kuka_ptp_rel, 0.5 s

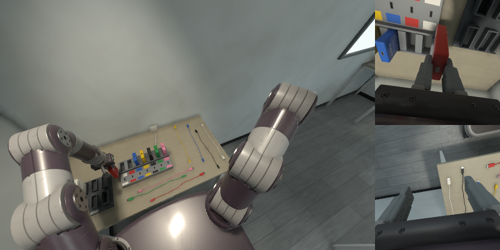R joints 60 16 32 100 0 32 -60, 239 -499 266, 0 0 -100, 0 100 0, 94. L joints 7 45 16 99 8 8 -13, 505 238 169, 23 1 -97, -2 100 1, 22. Torso joints 849. Base. Camera 15 -32 917, 61 -26 -75, -39 -92 0

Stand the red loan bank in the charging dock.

R: PTP_REL {A1 0.02, A2 -0.17, A3 0.04, A4 0.17, A5 0.01, A6 -0.07, A7 -0.02}
L: PTP_REL {A1 -8.83, A2 7.20, A3 -3.50, A4 -9.13, A5 -9.78, A6 5.39, A7 17.95}
L: GRIP(0.0)
